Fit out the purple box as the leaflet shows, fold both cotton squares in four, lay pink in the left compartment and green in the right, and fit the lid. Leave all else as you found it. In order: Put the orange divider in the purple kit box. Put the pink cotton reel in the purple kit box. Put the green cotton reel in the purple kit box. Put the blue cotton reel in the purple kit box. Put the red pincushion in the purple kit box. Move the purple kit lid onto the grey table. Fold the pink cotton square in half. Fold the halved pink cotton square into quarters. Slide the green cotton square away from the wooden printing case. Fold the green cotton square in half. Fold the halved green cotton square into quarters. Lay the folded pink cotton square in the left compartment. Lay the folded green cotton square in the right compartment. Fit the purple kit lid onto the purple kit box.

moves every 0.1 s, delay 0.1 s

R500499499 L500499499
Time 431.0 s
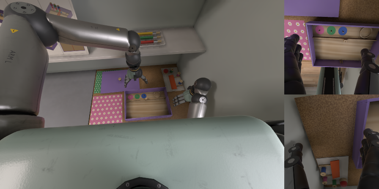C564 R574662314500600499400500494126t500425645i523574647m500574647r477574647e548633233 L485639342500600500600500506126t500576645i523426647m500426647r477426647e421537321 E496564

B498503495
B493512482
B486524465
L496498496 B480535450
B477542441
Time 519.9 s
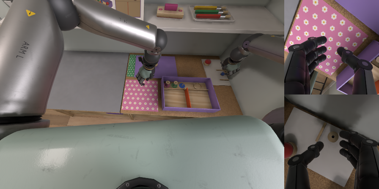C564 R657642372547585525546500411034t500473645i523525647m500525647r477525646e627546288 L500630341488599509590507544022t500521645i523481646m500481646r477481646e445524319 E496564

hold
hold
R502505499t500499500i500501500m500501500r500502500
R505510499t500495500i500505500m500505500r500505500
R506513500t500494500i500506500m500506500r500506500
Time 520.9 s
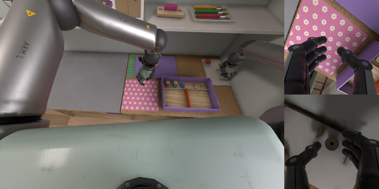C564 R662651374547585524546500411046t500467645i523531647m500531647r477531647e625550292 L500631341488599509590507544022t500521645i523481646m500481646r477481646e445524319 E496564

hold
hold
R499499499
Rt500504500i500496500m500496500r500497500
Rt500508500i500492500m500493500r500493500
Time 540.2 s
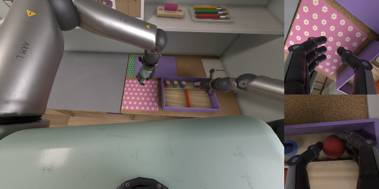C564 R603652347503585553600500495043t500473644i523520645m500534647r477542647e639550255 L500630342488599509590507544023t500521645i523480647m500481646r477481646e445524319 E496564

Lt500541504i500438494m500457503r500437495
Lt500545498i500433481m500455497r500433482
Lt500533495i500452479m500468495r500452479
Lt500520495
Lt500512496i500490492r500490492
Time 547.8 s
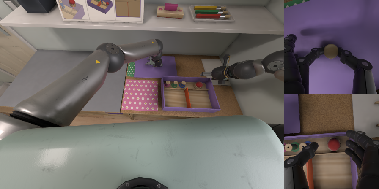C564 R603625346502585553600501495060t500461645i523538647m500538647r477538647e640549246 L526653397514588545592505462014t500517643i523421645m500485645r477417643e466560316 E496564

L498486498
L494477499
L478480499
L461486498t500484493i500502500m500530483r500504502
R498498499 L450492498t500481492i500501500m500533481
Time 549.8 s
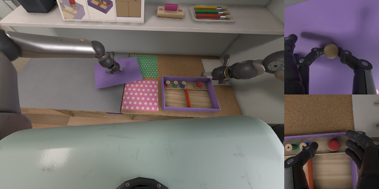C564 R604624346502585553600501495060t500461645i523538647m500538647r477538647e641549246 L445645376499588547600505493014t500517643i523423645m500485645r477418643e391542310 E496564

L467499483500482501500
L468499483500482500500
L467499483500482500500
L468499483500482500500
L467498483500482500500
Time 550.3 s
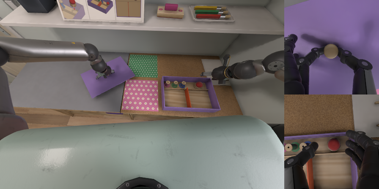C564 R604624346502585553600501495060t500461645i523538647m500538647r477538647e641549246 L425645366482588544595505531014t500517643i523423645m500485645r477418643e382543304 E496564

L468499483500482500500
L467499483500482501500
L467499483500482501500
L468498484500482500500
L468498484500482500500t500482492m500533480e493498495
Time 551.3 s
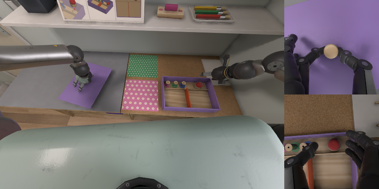C564 R604625346502585553600500495060t500461645i523538647m500538647r477538647e641549246 L390646349458588522554505584014t500517643i523423645m500485645r477418643e371544294 E496564

L469501485500483500500
L477507489500488500500
L488514493500494500500
L495517496500497501500
L499516498
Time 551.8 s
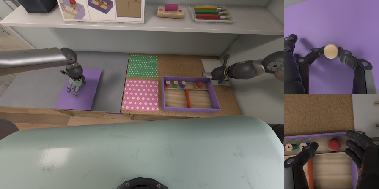C564 R604625347502585553600500495060t500461645i523538647m500538647r477538647e641549246 L379651344455588513537505593014t500517643i523423645m500485645r477418643e369547291 E496564

L500508500
hold
L500499499
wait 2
L500499499
L500500499t500491497m500519492r500501501
Lt500501500m500501500r500500501
Lm500499500r500501500
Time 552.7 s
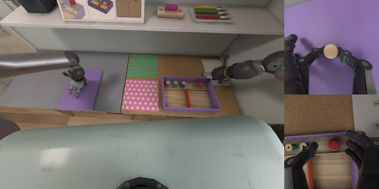C564 R604625347502585553600500495060t500461645i523538647m500538647r477538647e641549246 L379654344455588513537505593015t500517643i523423645m500485646r477418644e370549292 E496564

Lt500501500r500499499
Lt500501500m500500499r500500499
Lt500502500m500500499r500501500
Lt500507501i500498499m500496500r500501500
Lt500514502i500488494m500489500r500492495
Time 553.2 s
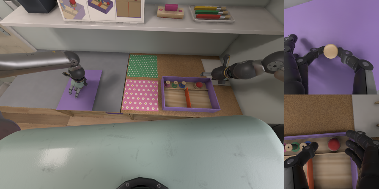C564 R604625347502585553600500495060t500461645i523538647m500538647r477538647e641549246 L379654344454588513537505593020t500519642i523422645m500481646r477417643e370549292 E496564

Lt500521502i500483491m500484500r500488493
Lt500523502i500484490m500488500r500485490
Lt500522501i500487491m500494500r500488491
Lt500518501i500491493r500492493
Lt500514501i500494495r500495496
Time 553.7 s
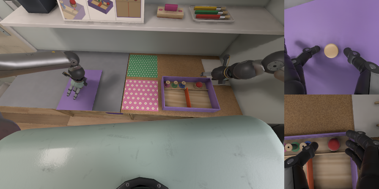C564 R604625347502585553600501495060t500461645i523538647m500538647r477538647e641549246 L379654345454588514537505593055t500540644i523400632m500467646r477401632e369548292 E496564

hold
Lt500506501i500499499
Lt500503501i500497497
Lt500501501
Lt500500501
L499495499t500499501
Re501500501 L499483499t500498501e500489500
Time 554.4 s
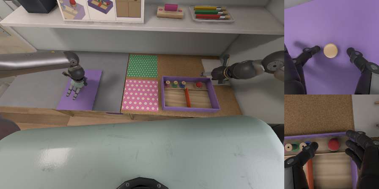C564 R604625347502585553600501495060t500461645i523538647m500538647r477538647e641549246 L379653344455588514537504593058t500543645i523400631m500467646r477398630e369548292 E496564

L500473500t500494500
L500470499t500493500
L500477498t500493499e500485499
hold
hold
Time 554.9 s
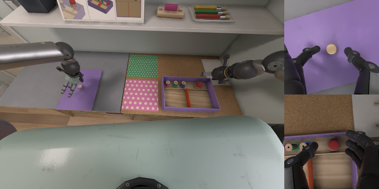C564 R604624347502585553600501495060t500461645i523538647m500538647r477538647e641549246 L379641344454588514537505593051t500536645i523400631m500467646r477398630e368540291 E496564

Lt500499500
hold
hold
L500499499
hold
hold
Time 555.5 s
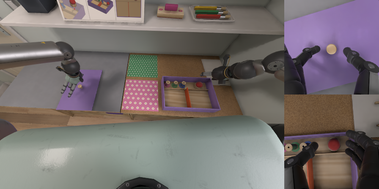C564 R604624347502585553600500495060t500461645i523538647m500538647r477538647e641549246 L379641344454588513537505593050t500535645i523400631m500467646r477398630e369540291 E496564

hold
R499497499 L500498499
R499493499e500494504 L500493499e500494501
R500486499e499487503 L500486499e500486501
R500480499e500481503 L500480498e500481500
R500476499e500481503 L500477498e499480500
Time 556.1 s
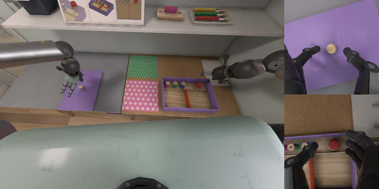C564 R604623347503584553600500495060t500461645i523538647m500538647r477538647e641549246 L380640344454588513537505593050t500535645i523400631m500467646r477398630e369540290 E496564

R499478498e500482503 L499478499e500481500
R500480499e499483503 L499481500e500483501
R500483499e500484503 L500483499e500484501
R500483500e500484503 L500484499e500485502
R500481499e500482503 L500482499e500483502
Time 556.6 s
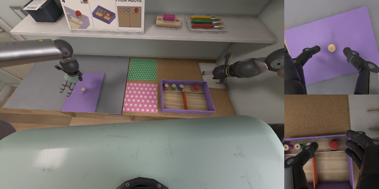C564 R604622347502585553600500495060t500461645i523538647m500538647r477538647e641549246 L380639344454588513537505593050t500535645i523400631m500467646r477398630e368540290 E496564

R500479499e500479503 L499480499e501480501
R499483498e500482503 L499482499e500481501
R499485498e500484504 L500484499e500484502
R500482500e500483503 L500483499e500484502
R500479499e500481503 L500480499e500480501
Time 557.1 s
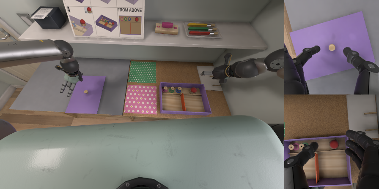C564 R604623347502585553600500495060t500461645i523538647m500538647r477538647e641549246 L379639344454588513537505593050t500535645i523400631m500467646r477398630e368540290 E496564

R499479499e500480503 L500480499e501481501
R499483498e500482503 L500483499e500483501
R499484498e500483503 L499484499e500484502
R500486499e500481503 L499487499e501484502
R500493499 Le502491503
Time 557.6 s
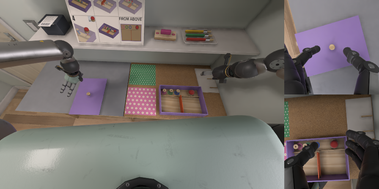C564 R604624347503585553600500495060t500461645i523538647m500538647r477538647e641549246 L379640344454588513537505593050t500535645i523400631m500467646r477398630e369540290 E496564

hold
L500499499
hold
hold
hold
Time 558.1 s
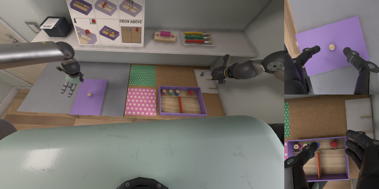C564 R604625347502585553600500495060t500461645i523538647m500538647r477538647e641549246 L380641344454588513537505593050t500535645i523400631m500467646r477398630e369540290 E496564

B497503497
B491510490
B483518481
R497496495500500499500 B476526472
B470534465
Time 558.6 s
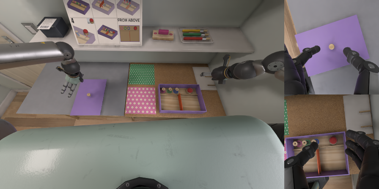C564 R603625345503585553600500495060t500461645i523538647m500538647r477538647e640548244 L379641343454588513537506593050t500535645i523400631m500467646r477398630e367540288 E496564

B465541459
B461545455
B458548451
B457549449
B458550449
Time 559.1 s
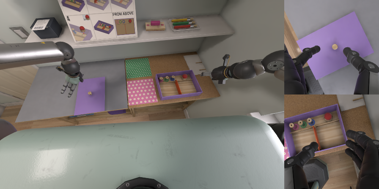C564 R604624346503585553600500495060t500461645i523538647m500538647r477538647e641549247 L379641344454588513537505593050t500535645i523400631m500467646r477398630e369540291 E496564

B458549450
B461545453
B464542457
B468537462
B474529469
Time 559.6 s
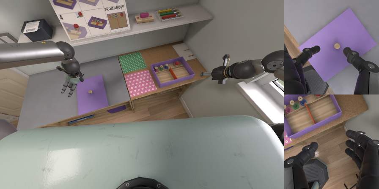C564 R604624347503585553600500495060t500461645i523538647m500538647r477538647e642549251 L380641345454588513537505593050t500535645i523400631m500467646r477398630e370541292 E496564

B480521477
B487513486
B495506494
hold
hold
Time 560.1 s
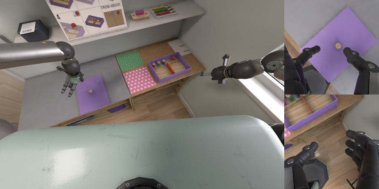C564 R604624347503585553600500495060t500461645i523538647m500538647r477538647e641549248 L380642345454588513537505593050t500535645i523400631m500467646r477398630e369541292 E496564

hold
hold
hold
hold
R499499500
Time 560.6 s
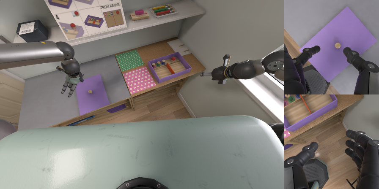C564 R604624346503585553600500495060t500461645i523538647m500538647r477538647e641549246 L380641344454588513537505593050t500535645i523400631m500467646r477398630e369540291 E496564

hold
hold
E502499
E519495
E547487
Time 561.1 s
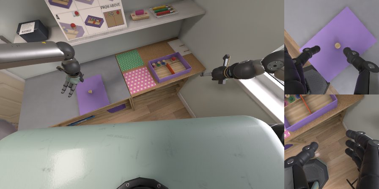C564 R606625344504585553600500493060t500461645i523538647m500538647r477538647e641549244 L382641346455588514538505592050t500535645i523400631m500467646r477398630e370541293 E497564

E573479
E582476
E568480
hold
hold
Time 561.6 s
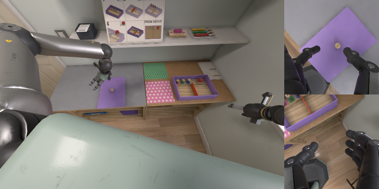C558 R636626300521585549592500460060t500461645i523538647m500538647r477538647e635550193 L425643376462588528567505574050t500535645i523400631m500467646r477398630e396542329 E517558

hold
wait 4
Rt500498501i500502500m500501501r500502500
Rt500490503i500518501m500509502r500518501
Rt500480503i500536498m500521502r500536498
Rt500471501i500547492m500530500r500547492
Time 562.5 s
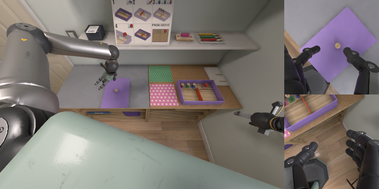C557 R638626294523585548590500457070t500456647i523548648m500544648r477548648e634550187 L430643378463588530570505572050t500535645i523400631m500467646r477398630e400542333 E519557

Rt500474499i500546483m500526498r500546483
Ri500526487r500527487
Rt500489497i500513491r500514490
Ri500504496r500507494
Rt500497498i500508493
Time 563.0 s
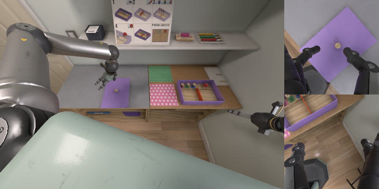C557 R638626294523585548590500457126t500427646i523597634m500573647r477599633e634550187 L430643378463588530570505572050t500535645i523400631m500467646r477398630e400542333 E519557

R498500500501502502500t500502499i500505495m500498500 L501500498501498499500t500503500m500496500
R495503502502506505500t500506500m500494500 L505502496503493496500t500505500m500495500
R491506503503511509500t500509500m500491500 L510504492505488492500
R488509505504517513500t500510500i500503497m500490500 L515507490508483489500
R485512507505521517500t500510499m500490499 L519508488510479486500
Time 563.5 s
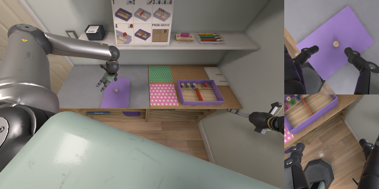C557 R636628295520585548583510446115t500432646i523598633m500565647r477602630e634550190 L434645376466589530560496580058t500539645i523400631m500463646r477398630e399544333 E519557

R483514508506523519500t500508499m500490499 L521509486511476485500
R483514508506524520500t500506499m500490499 L522510485511475485500
R483514508506525520500t500506500m500490500 L523510485511475484500
R483515508506525520500t500507500m500489500 L523510486512475483500
R482514509507525520500t500508500m500488500 L523510485512475483500e506510502
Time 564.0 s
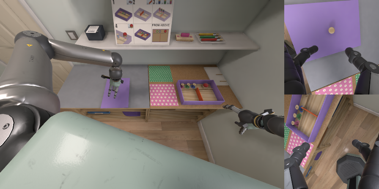C557 R627637300511586550542541419089t500443645i523598633m500550646r477602629e636550196 L446650369478591536513467593059t500540645i523400631m500463646r477398630e399550333 E519557

R482514508507524520500t500509500m500495500 L523510485511475484500e510511505
R482515508506524520500t500509500m500495500 L523510485511475484500e512513506
R482514508505524520500t500509500m500496500 L523510485510475483500e512512506
R482515508504525521500t500509500 L523510485508475481500
R483514508502524522500t500498500m500497500 L523510485506475480500
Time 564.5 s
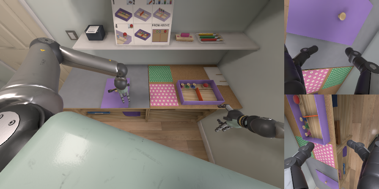C557 R617645306503583556483555418068t500454645i523598633m500540646r477602629e637552202 L460656362487588545457454578059t500540645i523400631m500463646r477398630e405556336 E519557

R483514508501523522500t500504500i500502498m500488499r500499501 L522510485505475480500
R482514508500523523500t500502500i500504496m500499500r500500499 L522510485504475479500
R482514509500523523500t500504500 L522510486504476479500
R482514509500524522500t500503500i500504496e502504520 L522510485504476479500
R482515508500524522500t500503500 L522511484504476479500
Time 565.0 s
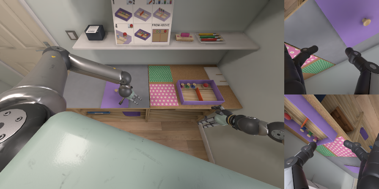C557 R608654311493582557430537439060t500458645i523598633m500536646r477599632e639555211 L473662354499587549414475544059t500540645i523400631m500463646r477398630e408566335 E519557

R483514509500523522500r500502498 L523510485504476479500
R482515507500523523500m500501500 L523510485504476479500
R482514508500523523500r500502498 L523510485504476479500e510524497
R482514508499523523500i500504496r500505496 L523511484503477479500e509524496
R482514509498522523500 L523510485501478478500e504520494
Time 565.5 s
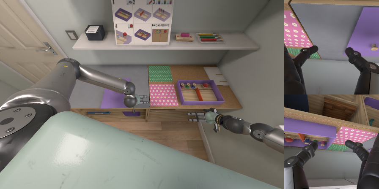C557 R598662316485578561403499478060t500460645i523597634m500537646r477597634e638560219 L486668346509582556401512499059t500540645i523400631m500463646r477398630e413579333 E519557

R482514509496521523500 L522510485499478477500e501513495
R482514508494521524500 L522509485498478476500e503505499
R482515508494521524500i500504497r500502498 L523509485497479476500e508499505
R482515509494521524500 L524510485496480475500e515494508
R483514509494521524500 L524510485496480475500
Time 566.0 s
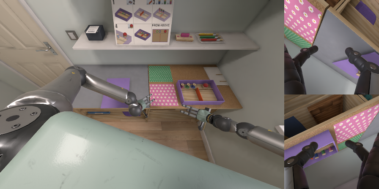C557 R589671321476575562412457519060t500460645i523598633m500538646r477601630e636568227 L499674338520578559424550459059t500540645i523400631m500463646r477398630e417584332 E519557

R483515508493521524500i500504496r500502498 L523509486497480475500
R482515508494521524500e493517515 L523509486497480475500
R482514508494520524500i500504497r500503497 L523510486497480476500
R483514508494519523500i500502498 L522511487497481477500
R485517509495518520500i500504497 L519514490497483479500
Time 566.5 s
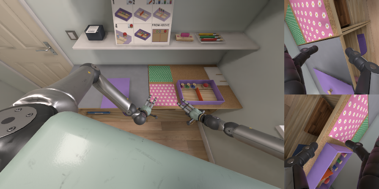C557 R580679326468570564454429554060t500460645i523601631m500538646r477601631e632577233 L512680331530571563473570434059t500540645i523400631m500463646r477398630e437585335 E519557

R488522511496513515500 L514519496498487484500
R492526512498508509500i500501499 L508525502499492490500
R496527513 L503527508500497495500e510514492
R498522510500501501500i500501499 L499522508e503510494
R499509505 L499510504e499504497
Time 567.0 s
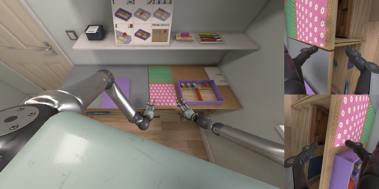C557 R575692333465566567479425563060t500460645i523601631m500538646r477601631e625588240 L518692332534566567500571430059t500540645i523400631m500463646r477398630e447592331 E519557

Le498501499
hold
hold
hold
hold
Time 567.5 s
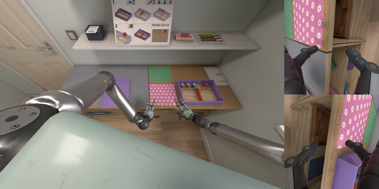C557 R576694333465566566479425563060t500460645i523601631m500538646r477601631e625589241 L518693332534566567500571429059t500540645i523400631m500463646r477398630e447592331 E519557

L498499500
R499499499 L498499500
hold
hold
hold
Le486511494
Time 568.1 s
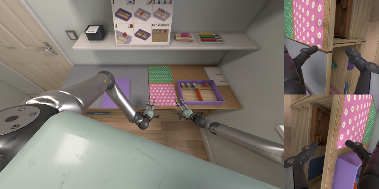C557 R576694333465566566479425563060t500460645i523601631m500538646r477601631e625589241 L518693333534566567500571430059t500540645i523400631m500463646r477398630e447592331 E519557

L499500499e477519489
Le477520487
L498499499500500500500e479519486
L499500499e479520484
Le479521481
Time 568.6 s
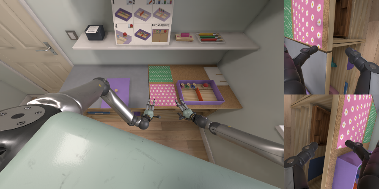C557 R576694333465566566479425563060t500460645i523601631m500538646r477601631e625589241 L518693333534567566500570429059t500540645i523400631m500463646r477398630e435602324 E519557

L499500499e479522478
Le480521476
Le481522474
Le482521472
L499500498e483520470
